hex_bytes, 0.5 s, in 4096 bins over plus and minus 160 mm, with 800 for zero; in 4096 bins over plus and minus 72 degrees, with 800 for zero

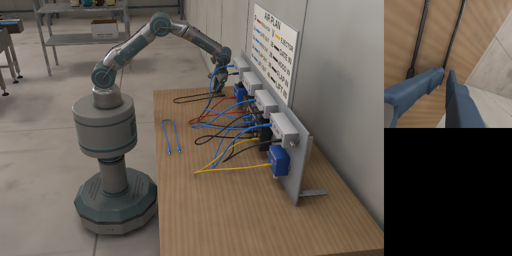R 134 837 1918, -13 92 36, -32 -39 86, 11. Base. Camera 1663, -1 50 87, 100 1 0

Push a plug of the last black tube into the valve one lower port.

8017C0888800800800E07800800800
